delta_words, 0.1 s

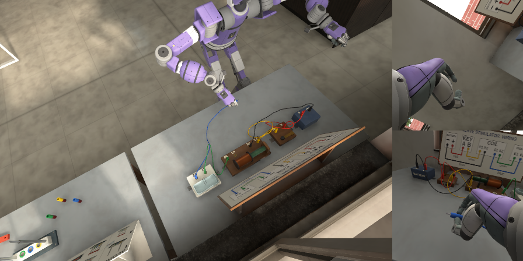R 107 1100 739, 40 91 12, 43 -8 -90, 2, tips 18 34 106, 19 57 108, 6 45 63, -10 43 56. L 690 915 943, 59 77 -25, -26 47 84, 13, tips 17 -27 106, 17 -68 108, 6 -43 74, -10 -40 66. Base. Camera 1158, -10 88 45, 99 12 0

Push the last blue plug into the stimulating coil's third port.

R left 15 up 22 near 16 tipnear 8 ccw 2 tipleft 5 close 2t500504498i501494497m500500500r500499501 L right 0 open 1t500501500i500500500m500500500r500500500 B500500500
